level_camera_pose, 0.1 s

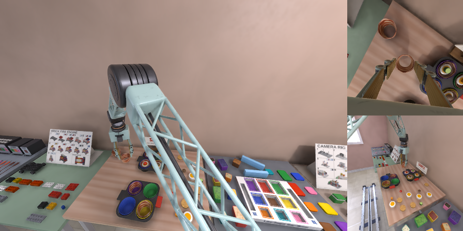R -373 664 673, -1 100 1, 95 1 32, 70. Base. Camera 1597, 0 44 90, 100 0 0
R407666418499600501595501532070 B500500500

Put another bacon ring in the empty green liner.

R415663409500600500595500532070
